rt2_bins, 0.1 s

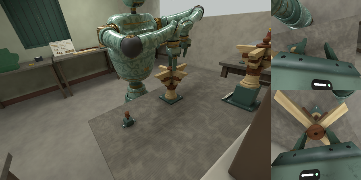R 393 -25 233, 0 -1 -100, -77 64 0, 66. L 329 176 239, -18 12 -98, 57 82 0, 60. Base. Camera 788 -667 510, -67 55 -50, 68 72 -11

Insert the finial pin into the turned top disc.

0 125 120 135 128 128 123 102 128 128 128 128 128 128 116 128 128 128
